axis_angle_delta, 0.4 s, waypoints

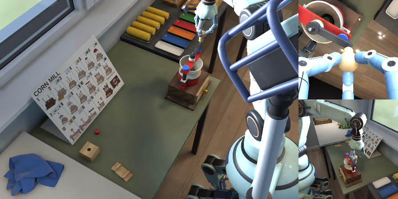R 359 -303 310, -1 6 -100, 0 -100 -6, 25, tips 0 -20 146, 18 9 145, -19 10 146. Base. Camera 20 762 1190, 31 -54 -78, -86 -50 0

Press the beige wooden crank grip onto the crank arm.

position: 0.0 0.0 -1.0; rotation: 0.45 0.89 0.06 0.3; gripper: 1.0; thumb: 0.0 1.1 -0.5; index: -1.5 -0.7 -0.8; middle: 1.4 -0.8 -0.8
base: 0.0 0.0 0.0
